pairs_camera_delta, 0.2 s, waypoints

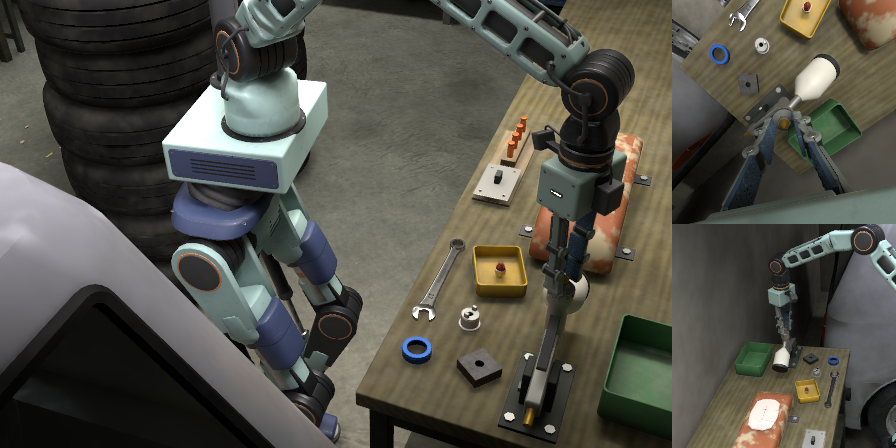R 310 65 1055, 4 80 60, 78 -40 48, 28. Base. Camera 899, -4 -79 -61

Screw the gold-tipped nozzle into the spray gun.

position x=+1 y=+0 z=-1 rotation rx=-1.4 ry=-21.6 rz=-16.2 | base forward=+0 left=+0 turn_left=+0.0
